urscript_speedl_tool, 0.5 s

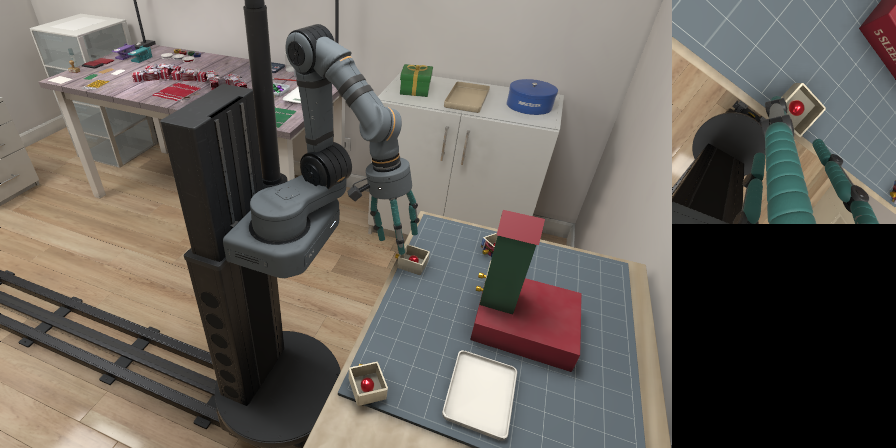R 157 728 896, 21 97 -11, 85 -23 -48, 80. Base. Camera 804, 0 61 79, 100 0 0

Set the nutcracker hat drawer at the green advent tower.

speedl(in_tool([-0.005, -0.015, 0.062, 0.01, 0.00, -0.06]), a=5)
rq_move(96)
set_base([0.000, 0.000, 0.000])
